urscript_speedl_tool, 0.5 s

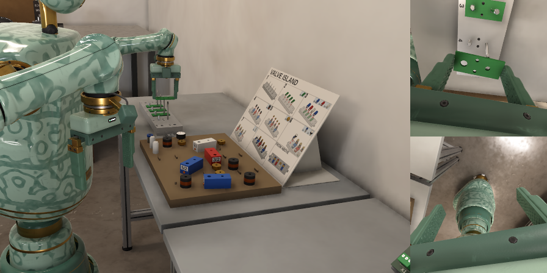R -178 338 728, 0 100 0, -55 0 -83, 110. L -144 412 1592, -2 100 -1, 98 2 21, 72. Base. Camera 520, 1 34 94, 100 -3 0

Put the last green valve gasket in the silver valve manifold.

speedl(in_tool([0.000, 0.000, 0.000, 0.00, 0.00, 0.00]), a=5) # right
rq_move(0) # right
speedl(in_tool([0.011, -0.004, 0.010, -0.05, 0.01, -0.16]), a=5) # left
rq_move(113) # left
set_base([0.000, 0.000, 0.000])
